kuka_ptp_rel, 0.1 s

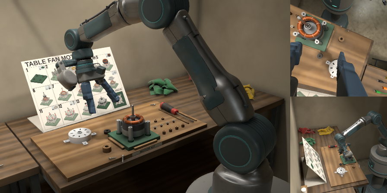R joints -17 32 82 6 83 8, 536 186 143, -31 1 -95, -12 99 5, 90. Torso joints 52. Base. Camera -441 611 579, 78 -51 -35, -56 -83 -2

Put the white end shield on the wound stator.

PTP_REL {A1 -1.62, A2 0.07, A3 1.23, A4 -1.51, A5 -4.36, A6 -3.75}
GRIP(90.0)
